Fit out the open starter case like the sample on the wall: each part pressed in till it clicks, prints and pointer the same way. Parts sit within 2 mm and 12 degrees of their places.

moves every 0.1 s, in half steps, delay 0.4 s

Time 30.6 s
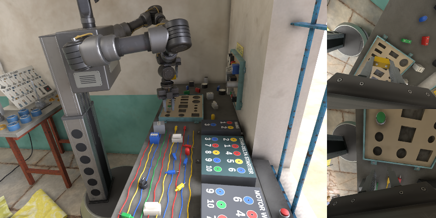C525 R500620495500600501598500520032e513519445 L510597574500600500598500518041e489499624

hold
hold
L500498500
hold
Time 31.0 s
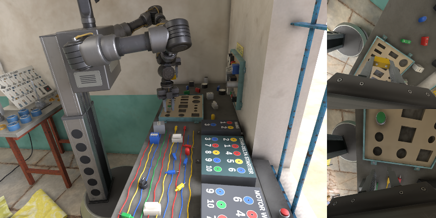C525 R500620495500600500598500520032e513518445 L510597574500600500598500518041e488499624

hold
hold
R497500489500502500500 L496504499500504500500
R497500482
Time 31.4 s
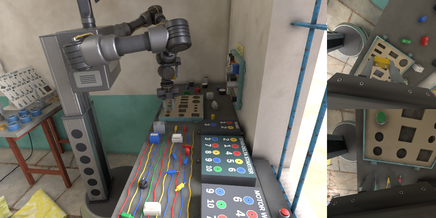C525 R500620495500600500598500520032e513518445 L510597574500600500598500518041e489499624

R496500484500502500500
hold
hold
hold
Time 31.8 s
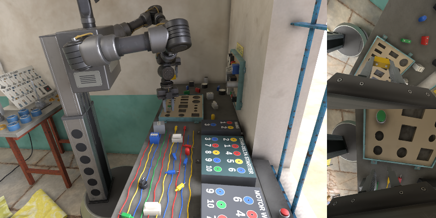C525 R500620494500600500598500519032e513518445 L510597574500600500599500516041e489499624

hold
hold
L500500500
hold
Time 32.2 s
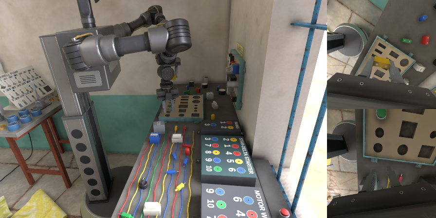C525 R499620493500600500598500518032e513519443 L510597574500600500599500516041e489499624

hold
R500496500 L500496500
R500482500e500480500 L500482500e498482501
R501464498e501464498 L500464500e498466501
R500450500e499450498 L500450500e498452501
R498450499e501452498 L498450499e498452501
R500454500e500456500 L500454500e498456501
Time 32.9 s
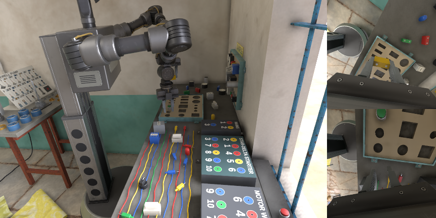C525 R499620493500600500598500519032e513518443 L510597574500600500599500516041e489499624

R500462500e500462500 L500462500e499460502
R500470500e502468501 L502470501e502466501
Re501482502 L500484500e504480501
Le504494501
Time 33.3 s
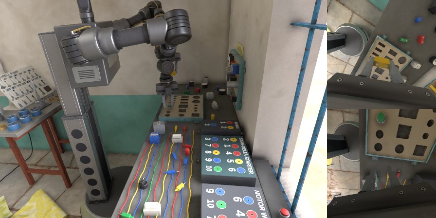C525 R499611493500600500598500519032e513510443 L510588574500600500599500516041e488491624

R500500500
hold
hold
hold
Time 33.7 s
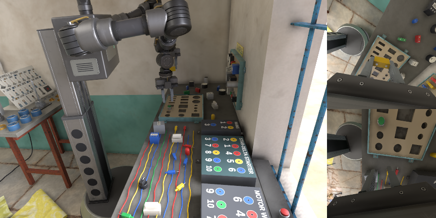C525 R499605493500600500598500518032e513503443 L510582574500600500599500516041e488484624

B500500497
B500500487
B500500473
R501500496 L501498496 B500500459
L501498494500502500500 B500500447
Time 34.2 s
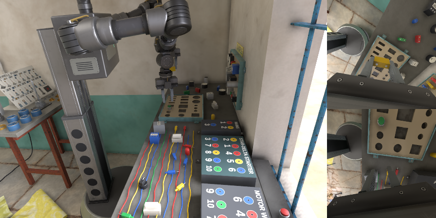C525 R499605493500600500598500518032e513503443 L510582574500600500599500516041e489484624

R499500494 B500500438
B500500433
B500500428
L498498500 B500500427
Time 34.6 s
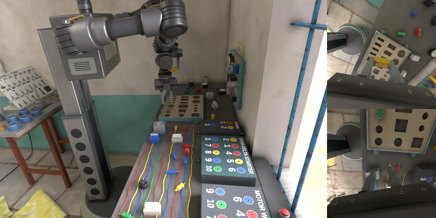C525 R498605486500600499599500511032e508503435 L514583566500600499600500509041e497484617

B500500429
B500500434
B500500442
B500500451
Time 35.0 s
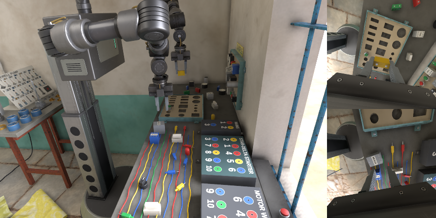C525 R491605465500600500600500491032e491503414 L524582541500600499599500488041e517484595

B500500462
B500500475
B500500489
R503500503 L501502504
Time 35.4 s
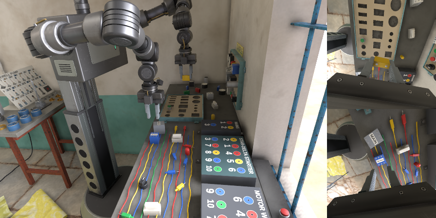C525 R481605447500600500596500471032e470503397 L527582515500600499595500468041e532484569

hold
hold
hold
hold
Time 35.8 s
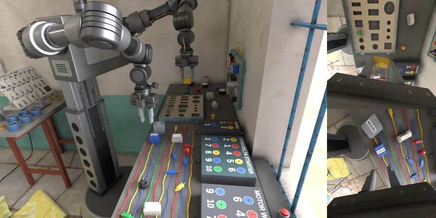C525 R475605441500600500593500463032e460503392 L527582504500600499592500460041e536484558

hold
L501498502
L504498507500498500500
L511496516500496500500
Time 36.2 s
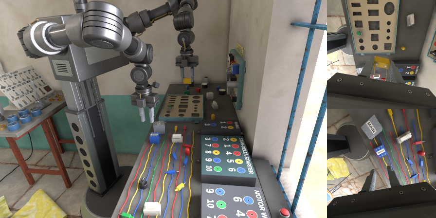C525 R476605442500600500593500463032e461503392 L528583505500600499592500460041e536484559

L516492525500494500500
L522488533500492500500e492484536
L527486542500488500500e490480543
L532482553500486500500e486478552
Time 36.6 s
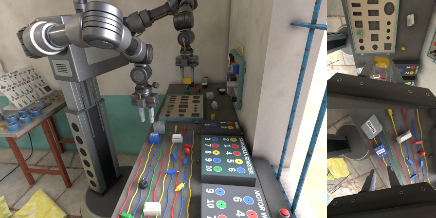C525 R476605441500600500593500463032e461503392 L528582505500600499592500461041e536484559

L533478563500484500500e483478561
L536476571500482500500e478478565
L535474575502480499500e474476568
L531474583502478499500e470478574
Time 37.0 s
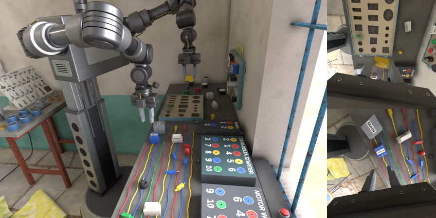C525 R476605441500600500593500463032e461503392 L532580511500600499594500466041e535482566

L528474588502476499500e466478575
L523474591500474500500e460478577
L519474592500474500500e458482575
L512476595502474499500e456488576
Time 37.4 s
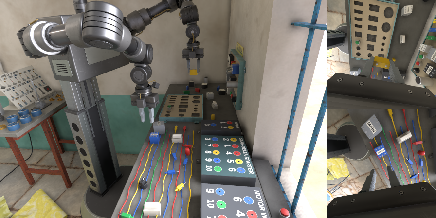C525 R476605441500600500593500463032e461503392 L539576525500600499597500478041e531477579

L506480596502472499500e453492573
L499484594502472499500e451496573
L492488592502472499500e451500567
L486492588502472499500e450504565
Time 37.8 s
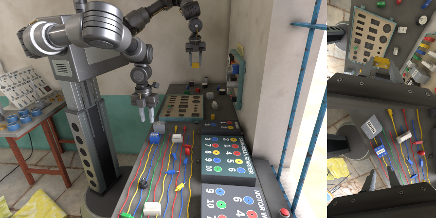C525 R476605441500600500593500463032e461503392 L544571543500600499600500495041e523474595

L481498583500472500500e450510563
L475504576500472500500e449514561
L471508571502474501500e454518555
L467512564502478501500e456520549
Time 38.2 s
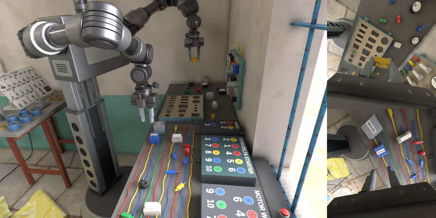C525 R476605441500600500593500463032e461503392 L544567564501600499599499517041e511474613

L467516558502478499500e457520544
L465522552500480500500e458518540
L465528550500482500500e458516535
L462538547501484502500e463514530
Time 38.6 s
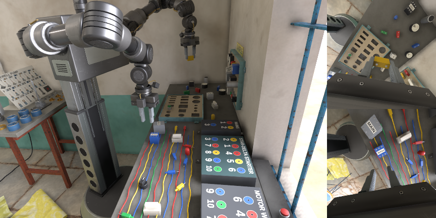C525 R476605441500600500593500463032e461503392 L540568578501600499594500533041e503476623

L456554540502486501500
L447580524e481540529
L441598497e498582530
L448592474500504500500e511612524
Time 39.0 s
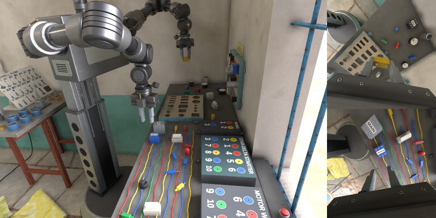C525 R476605441500600500593500463032e461503392 L533572589501600499589500546041e494480631

L463574459500510500500e520616513
L476556453500512500500e529600498
L480548447500514500500e537586485
L482540447500516500500
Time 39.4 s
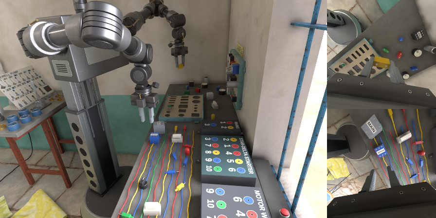C525 R476605441500600500593500463032e461503392 L523587594500600500586500551041e490489637

L484536446501518502500e544566472
L488532447500520500500e546556465
L490528447500522500500e549540460
L493522450500522500500e546530459
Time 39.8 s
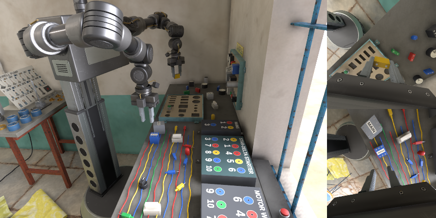C525 R476605442500600500593500463032e461503392 L517600585501600499589500545041e496510637

L496516451500524500500e547518455
L497514455500524500500e544510458
L500508458500524500500e542502458
L502506464500524500500e537498462
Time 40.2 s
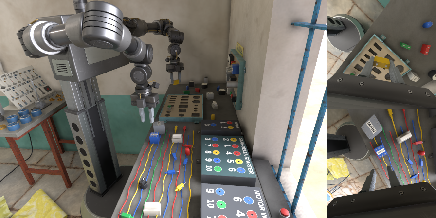C525 R476605442500600500593500463032e461504392 L515607574500600499595500532041e504521631

L505504469500522500500e533492463
L509502474500522500500e527488471
L511498480500520500500e522482477
L509496483500518500500e520480482
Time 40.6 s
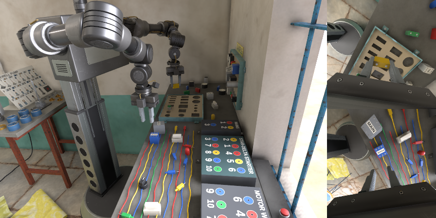C525 R476605441500600500593500463032e461503392 L514610565500600500599500516041e513524622

L509494489500516500500e514478485
L510494491500516500500e512478486
L511494495500514500500e508482491
L511494495500510500500e508482491
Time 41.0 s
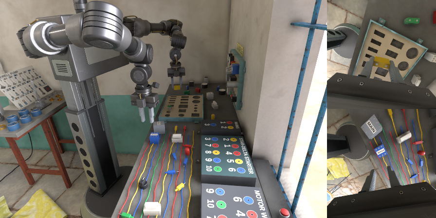C525 R476605441500600500593500463032e461503392 L516610559500600500600500500041e519521616

L510494497500508500500e505486494
L508494498500508500500e503488497
L504496499500506500500e501494498
L504496499500504500500e502494499
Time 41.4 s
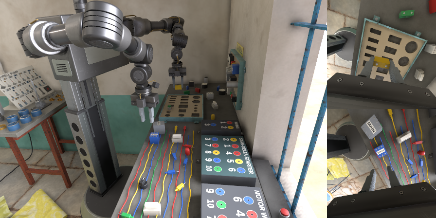C525 R476605441500600500593500463032e461503392 L518609558500600500599500490041e522517613

Le502494499
hold
hold
L499500502
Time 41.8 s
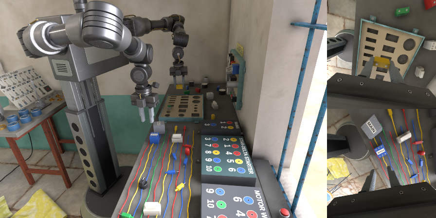C525 R476605441500600500593500463032e461503392 L520608557500600500599500484041e523515612

L492508507
L484520515
L464542532
L449562545
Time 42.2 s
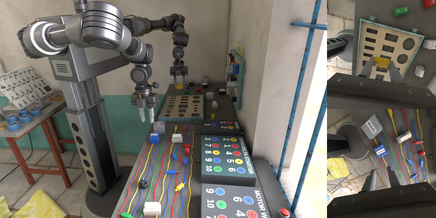C525 R476605441500600500593500463032e461503392 L520608557500600500599500483041e523514612

L445574548
L458570540
L476552524
L490534509
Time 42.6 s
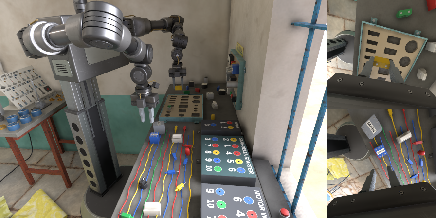C525 R476605441500600500593500463032e461503392 L517612560500600500599500484041e521517614

L498516501
L499508498
hold
hold
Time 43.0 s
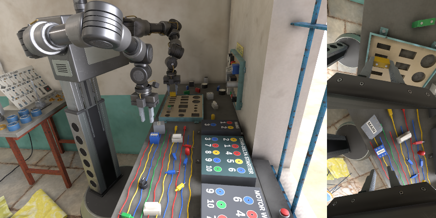C525 R476605442500600500593500463032e461503392 L508626568500600500599500483041e516523619

hold
L499502498500502500500
L499506498
L499512498
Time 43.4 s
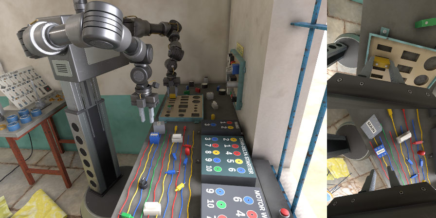C525 R476605441500600500593500463032e461503392 L508628568500600500599500483041e516524619

L500516500
L500524500
L500528500
L500522500
hold
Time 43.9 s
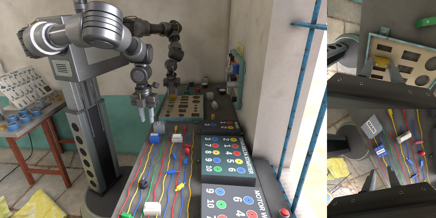C525 R476605441500600500593500463032e461503392 L508630568500600500599500483041e517525618

L500512500
L498500501
L498498501
hold
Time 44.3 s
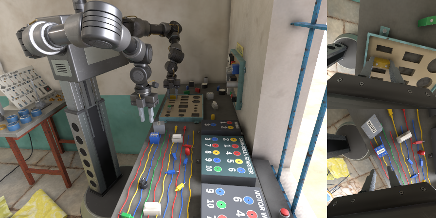C525 R475605441500600500593500463032e461503392 L508632568500600500598500483041e517526618

L500496500
hold
hold
L500500500
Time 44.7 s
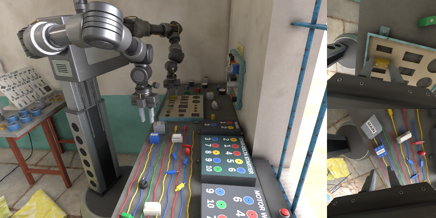C525 R476605442500600500593500463032e461504392 L508632568500600500598500483041e517526618

hold
hold
hold
L500500500500500500510
hold
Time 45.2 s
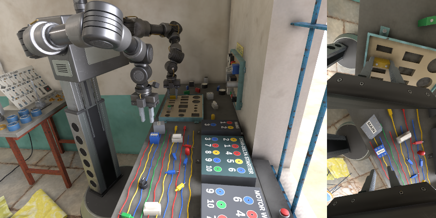C525 R476605441500600500593500463032e461503392 L508632568500600500598500483041e517526618

hold
hold
R501500496 L498494501
R500500485 L500480500
R501500460 L506458507502500499500
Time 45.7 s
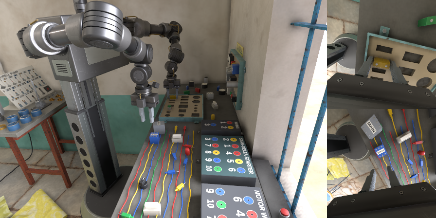C525 R476605441500600500593500463032e461503392 L508632568500600500598500483051e517526618

R500500423 L523430522506498500500
R500500389 L542422544512498498503
R500500368 L569442569516498497500
R501500364 L585470587520498498500
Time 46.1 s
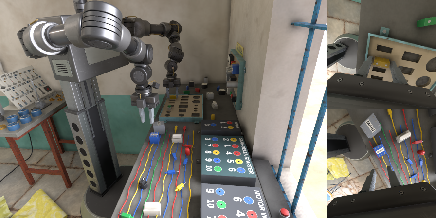C525 R476605440500600500593500464032e460503391 L508629568500600500598500483051e516526619

R503500363e424488433 L595490601522498498500
R504510367 L597498602524498497500
R503528370 L597500602524498497500e508492493
R500544387e456540465 L597498600524498497500
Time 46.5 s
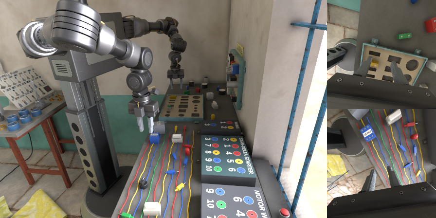C525 R476605417500600500593500463032e449502378 L518617578501600508599500484054e512519625

R500546423e472548477 L598496598524498495500
R500534458e483538486 L596498599525498494500
R502516485e494516495 L597500601525498494500
L597500602524498497500
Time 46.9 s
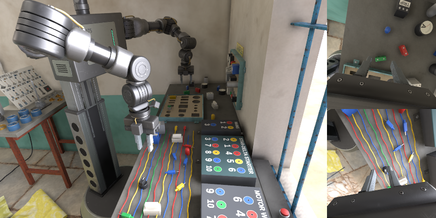C525 R477609391500600500593500463032e435503366 L537616598502597523599501485054e510518627

L597498602524498495500
L596496599524500495500
L592496592524500495500
L577500577520500496500
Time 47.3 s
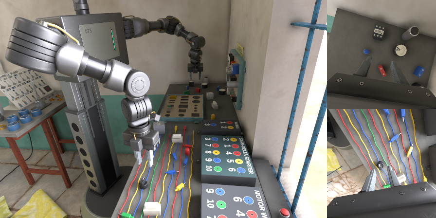C525 R477615383500600500593500463032e431510363 L556616618504592538599501487054e514517622

L554510555515500495500
L533516532
L514514512
L503506503
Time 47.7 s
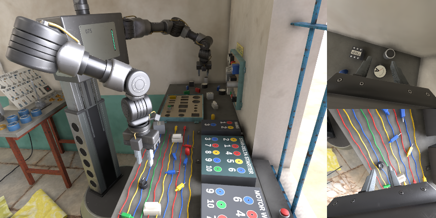C525 R477614383500600500593500463032e431510363 L574615637505586551599501489054e522520613

L500502500
hold
hold
L502510499
